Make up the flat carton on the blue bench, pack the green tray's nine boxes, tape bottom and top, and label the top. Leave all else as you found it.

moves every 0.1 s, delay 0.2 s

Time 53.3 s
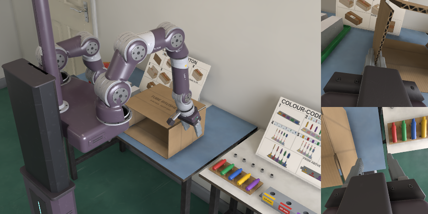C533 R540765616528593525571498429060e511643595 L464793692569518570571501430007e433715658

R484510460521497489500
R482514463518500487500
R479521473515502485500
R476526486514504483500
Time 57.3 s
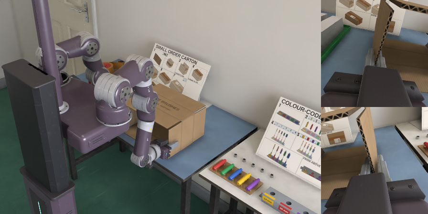C533 R522793635568518571572500430015e487715602 L464793692569518571572501430007e433715657

R500499499500500499496
R499499499500500500497
hold
hold
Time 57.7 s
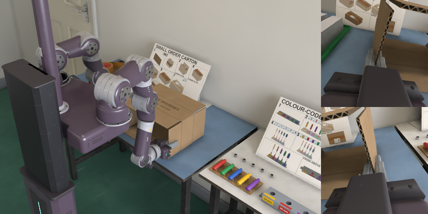C533 R522792635569517571572500430008e487715602 L464793692569518571572501430007e433715657

R499499500500500500497
hold
hold
R499486499497499503500 L500486498497500502500
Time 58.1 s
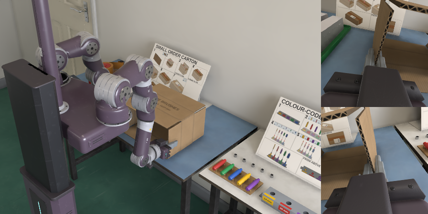C533 R522792635569517570571500430007e487715603 L464793692569518571572501430007e433715657

R499473498494499505500 L500472497494500505500
R500468497492500507500 L501467496492500507500
R500469497491500509500 L501470496491500509500
R500470497489499510500 L502470497489501510500
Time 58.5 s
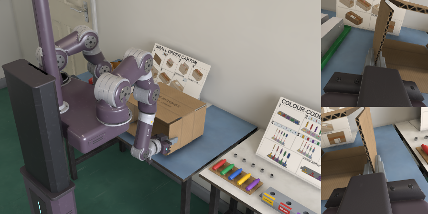C533 R522785635568526569572500430007e489706604 L464785691567526570572500431007e436707659

R501470497488499511500 L502469496488501511500
R502470497487500512500 L502470496487500512500
R502470497486500513500 L504470497486500512500
R503470498486499514500 L505470498485500513500
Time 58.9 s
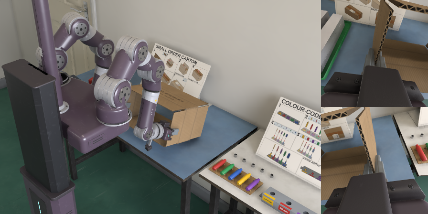C533 R523773633561548563571500430007e494681606 L464773690561548563572501430007e440682661

R503470498485499514500 L505470499485500514500
R504473499484499514500 L505473500485501514500
R504476501484499515500 L505476501484501514500
R504479503485499516500 L505479503482502513500
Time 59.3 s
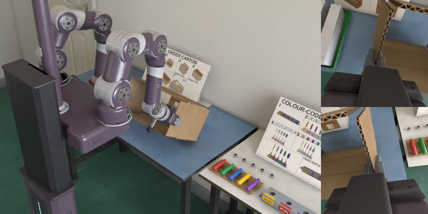C533 R524761632548572549571500430007e495653603 L466761689548572550572500430007e439654660

R504482504485499516500 L505482503482502512500
R504486505486499513500 L504486504485501512500
R504489504488499511500e505488504 L504488505488500512500e502487506
R504492504489500510500 L504491505489500511500
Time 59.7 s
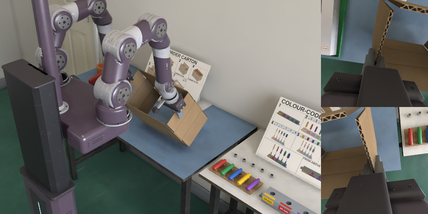C533 R526753634526592528572501430007e495634600 L468753690529592526571497429007e434635661

R505495504489500510500 L505495504490499511500
R504498504489500509500 L504498504491499511500
R504498504489500509500 L504498505491500511500
R506501505487499511500 L505501507488500513500
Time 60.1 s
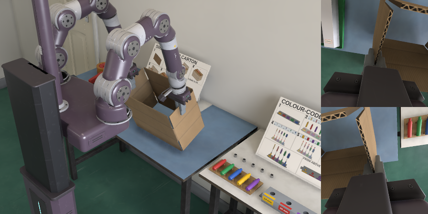C533 R528751636513598514571501430007e498633602 L470751692514598513571499430007e436633664

R507504506486498513500 L506504508487498514500
R508505505487493511500 L506505507488493512500
R507504503490487507500 L506504505491487509500
R505502500494479503500 L503503501495480505500
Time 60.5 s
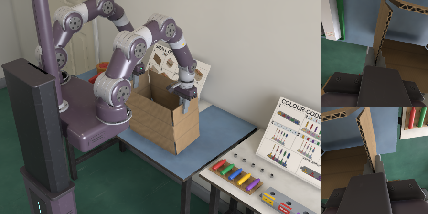C533 R530752639494600495573501431007e503639608 L473752695495600494573500432007e442639669

R504500498497474501500 L501501499498474502500
R503499497499470500500 L501499499500470500500
R503499497500468499500 L502499499501469500500
R504500497500467499500 L503499499501468500500
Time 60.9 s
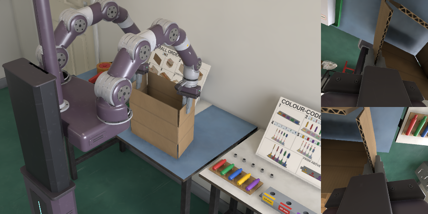C533 R533753639492598484593501463007e506646612 L475753695494598483593500463007e444645674

R504500498500473499500 L502499500501473500500
R501500498500494499500 L499500500501495500500
R498499499500515498500 L496500501501516501500
R497499499500525498500 L495500501501525501500
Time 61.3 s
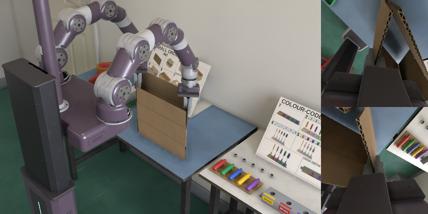C533 R534753639498598483600501495007e505645613 L477753695500598482600499495007e443645674

R497500499500528499500 L495500501500528500500
R497500500500528499500 L495500502500528500500
R497500500500527499500 L495500502501527501500
R497501500500525499500 L495500501501526501500
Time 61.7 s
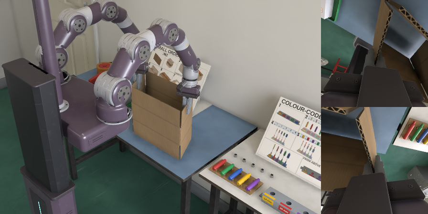C533 R533753639492598484591501459007e506646613 L475754695494598483591499460007e444646674

R497502500500521499500 L496502501501522501500
R498505499500512499500 L497505501501513501500
R499506499500504499500 L498507500
R500504499
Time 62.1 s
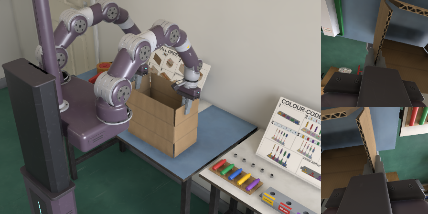C533 R531754640487598487573500431007e507647612 L474755696488598487573499431007e445647673

L498501500501500500500
hold
hold
R499500499500500499540 L498501500501500501540
R500500499500500499540 L498501500501500501540
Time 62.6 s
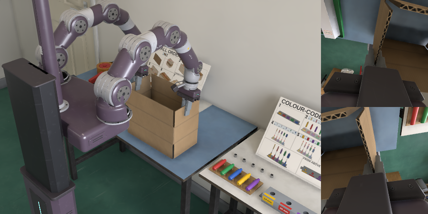C533 R532756640487598488572500430007e507648612 L474756696488598487572499430007e446648673

R499499499500500500540 L498501499501500500540
R499499499500500500540 L499499499500500500540
R499499499500500500535 L499499499500500500538
hold
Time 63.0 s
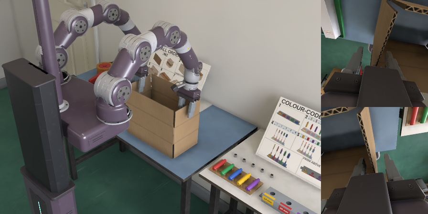C533 R532756640487598488571500430059e508648612 L474756696488598488572500430056e446648673

R499495499 L499495499
R499479500 L500479500
R499463500 L499463500
R499455499 L499455499
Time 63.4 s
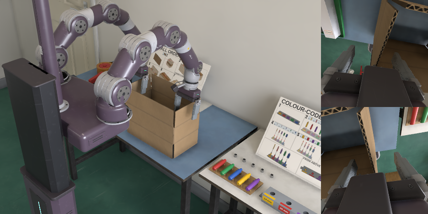C533 R532756639487598488571500430094e507648612 L474756696488598487572500430094e446648673

R500459499500497499500 L496459498500503500500
R504475504501485498500 L487474500498514498500
R507489509503473498500 L478489502496526497500
R508495512504468497500 L474495502495531496500
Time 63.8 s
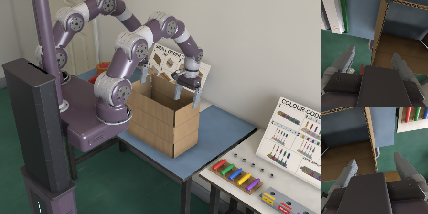C533 R532739639489599488573500431094e504636608 L473739696488599488570500429094e442636669

R508496512504468497500 L474496502496531496500
R507496511504468497500 L473495501496531496500
R507496510504468496500 L473495500496531496500
R508496510504468496500 L473495500496531496500
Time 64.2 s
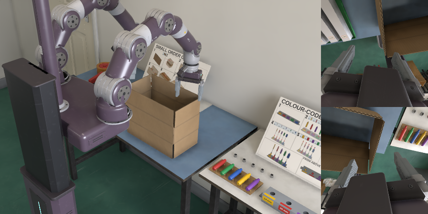C533 R535736644498599490595499469094e502635609 L463736697489599487535492407094e435631669

R508496511504468497500 L474495501496532496500
R507496512504468497500 L474495501496531496500
R507496512505468497500 L473496501496531496500
R507496512505468497500 L473496501496532496500
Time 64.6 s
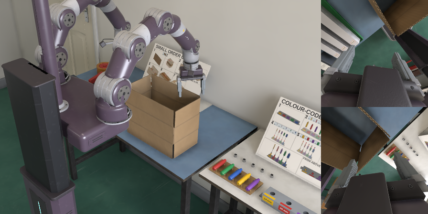C533 R539735650507600498597494522094e501634609 L451734698490599487482485403094e427626670

R506496511505468496500 L477495501497529496500
R506496511505468496500 L486497500498517498500
R506496510504471497500
R504497506502482498500
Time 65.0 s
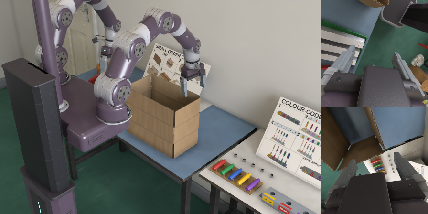C533 R542733655510599507579487560094e501634608 L441733699490599486444483419094e422623670

L500499499
hold
hold
hold
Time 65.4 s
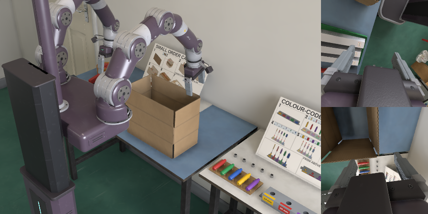C533 R544733658511599514559483579094e502634608 L440733699489598486441482421094e422623670

hold
hold
hold
hold
hold
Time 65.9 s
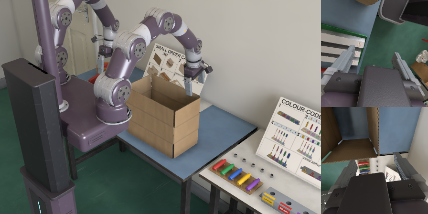C533 R544732658511598514559483579094e501634608 L440733699489598486441482421094e422623670

B501500494
B504500479
B506500464
B507501458
B507501464
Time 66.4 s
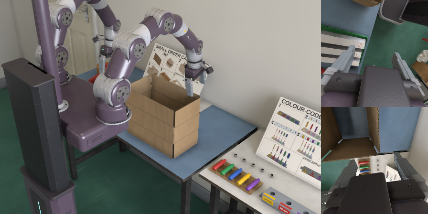C533 R545732655511598513561483577094e503634606 L443733699489598486439482423094e424623670

B504500480
hold
R496498498
hold
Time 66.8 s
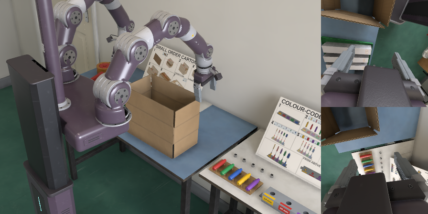C533 R555733644512599512569483571094e506634599 L457733698487598487432482429094e434623671

hold
hold
hold
hold
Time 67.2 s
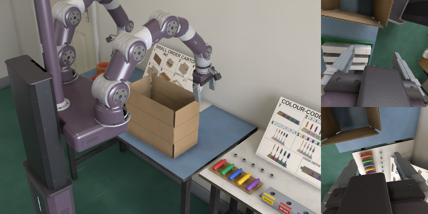C533 R554732643512598512569483571094e506634599 L456733697488598487432482429094e434623671

hold
R497514504501500499500 L502514493499500501500
R497530510502500498500 L506530488
R496532514502499498500 L509532486499500501500
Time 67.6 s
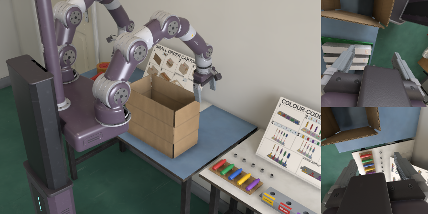C533 R554733644512598512569483571094e506634599 L456733697488598487432482429094e434623671

R492525516502499499500 L512524485499500501500
R485514517 L515513482
R480505517 L517504480
R477503518 L519503478
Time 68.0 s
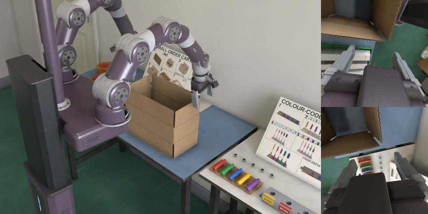C533 R551746650514598514568480571094e506642606 L461746691485598485432479430094e443632672

R476508519 L521508477
R478515520 L522515479
R481520519 L520520482
R485524515 L516524486
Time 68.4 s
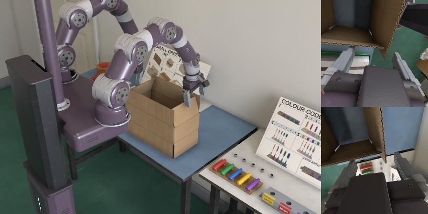C533 R543748657514598515567479571094e503644610 L468748683485598486432479429094e448633669

R488525511 L511525489
R492524506 L506524492
R495521503 L503521495
R498513500 L501512497
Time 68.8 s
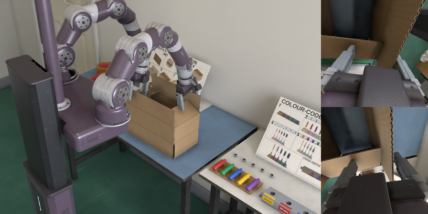C533 R537757664514598514567480571094e501651616 L475758677485598485433479429094e455641667

R499505499
L499500499
hold
R500500500501501499460 L499500498499500500460
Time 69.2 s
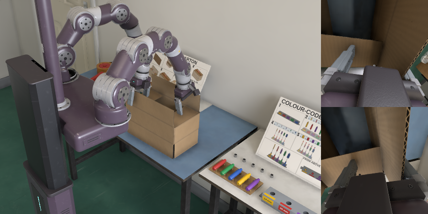C533 R536763665514598515567480571094e501656618 L476763676486598486433480429094e457646667

R503501504501501497460 L496500495498500501460
R507501508500501496460 L492501492498501502460
R509502509500501495461 L491502491497501502460
R509502509501502493500 L491502491496500503460
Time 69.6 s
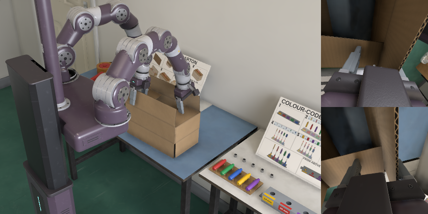C533 R536763666516598515567478571058e500656618 L476763675485598485433479429055e457646667

R506503505502502490500 L493501493495500505479
R503502502505502487500 L495501496493500507500
R500500501508502484500 L497501498491500509500
R498500499509503483500 L498501499490500509500
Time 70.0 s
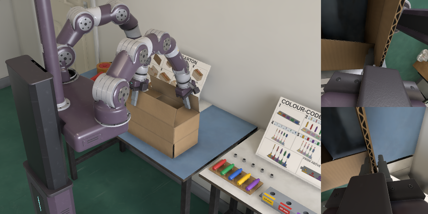C533 R540763669525596515567472569020e499659620 L473764672482596481433473430007e458647667

R497499498509503483500 L498501499490500510500
R498499499508503484497 L498501499491499509500
R499500500505502488500 L498501499494499506500
R500500499
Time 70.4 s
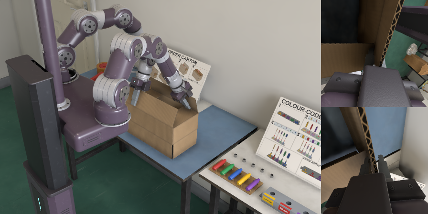C533 R540763669546585525560450562021e490663614 L473764672470590469437457436007e460653671

hold
hold
hold
hold
R494497499499501499511
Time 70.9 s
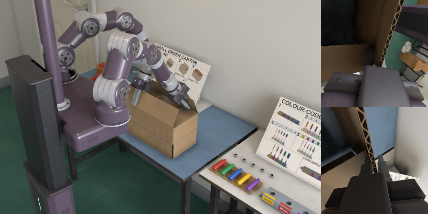C533 R539763669553580528556442559019e486667610 L473764672466587465439452437007e461656672

R487494499498501500500
R480489499498500501500
R475486499497500502500
R471481500496499505500
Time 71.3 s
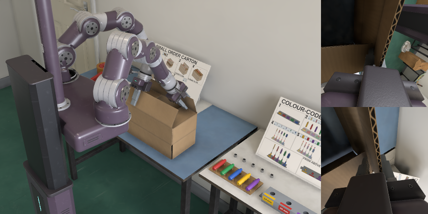C533 R536761669552581527557444560031e485665611 L472764671465587465439450438007e461656672

R470481499495499508500
R471484496493497515500
R475489493490496521500
R480499490490496523500
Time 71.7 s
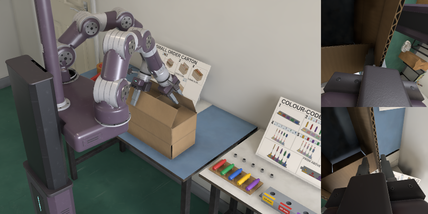C533 R522753669539590521563457565031e482650614 L472764671465587465439450439007e462656672

R483511488489497523500
R486521488487498520500
R489528489485499518500
R495530493487500513500
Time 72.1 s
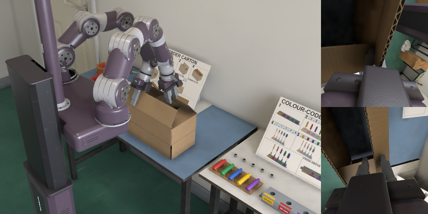C533 R516756666509599508569487571031e490647620 L472764671465587465439450439007e462656672

R500526498491500508500
R502516499496500504500
hold
hold
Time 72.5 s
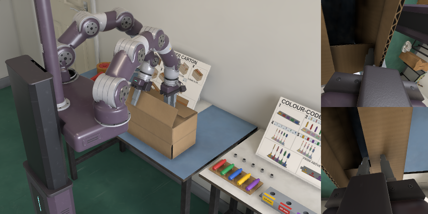C533 R515764665496600496569506572030e494658624 L473764672466587465439451438007e461656672

R501503499499500500470 L498500498499499501521
hold
R500504497
hold
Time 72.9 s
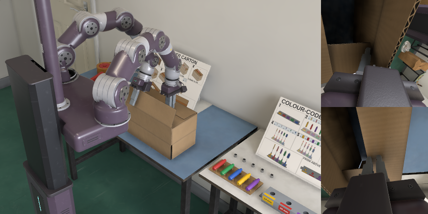C533 R515765666495600496569506572000e495659624 L472764671465587465439451438027e461656672

L501500501500499500500
R501503498 L504496502501499499500
R502503499 L509489504503500497500
R504503500500500499500 L516479505505500495500
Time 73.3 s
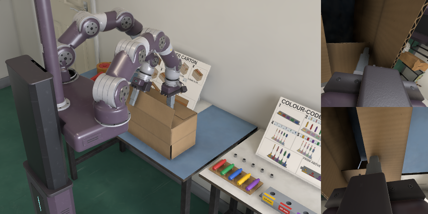C533 R515765666495600496569506572000e495660624 L472764671465587464440450437028e461656672

R506503501 L520473506507500494500
R506503501500500499500 L525474508510500491500
R505503501 L530480511512500489500
R503503499500500499500 L530495514512500488500
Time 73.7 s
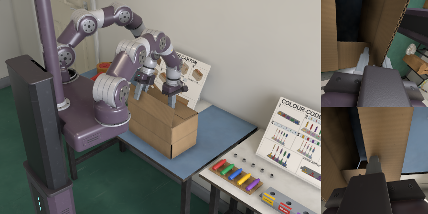C533 R517765667496600496569506572000e496661624 L481754674475593474435464433028e460646668

L527509516512500488500
L519521513510500490500
L513528509507499493500
L505529503505499495500
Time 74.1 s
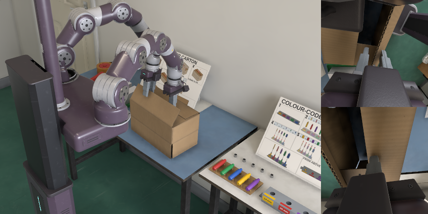C533 R518765668497600497569504572000e496661624 L490755680488599488431484429029e460644665

R501501498 L500525498504499496500
R507491498500500500500 L499508493504499498500
R514479498 L500489489503499499500
R517472500 L497477487503499499500
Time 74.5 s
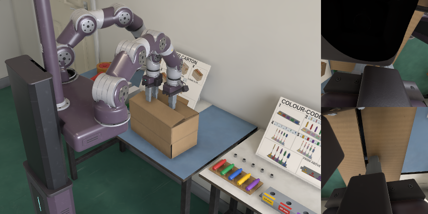C533 R518764667496600496569506572000e496660624 L493762681495600494430492429032e461649665

R516470502 L492473488
R514469499 L484471493
R514469493500500499500 L478469499
R516468483501500499500 L472467506501500500500
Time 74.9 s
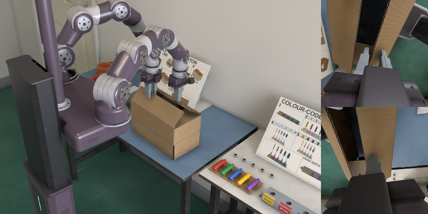C533 R525751668496600497569505572000e498654621 L491751677497600497431496428028e457638661

R515469476501500499500 L471469510501500499500
R509479482 L481480507
R503492493 L492492502
hold
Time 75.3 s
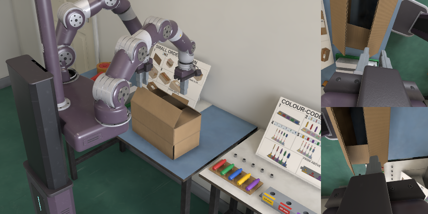C533 R531740660498600498569503572000e500643615 L481740681499600498431498428028e447627660

hold
hold
hold
L498499498
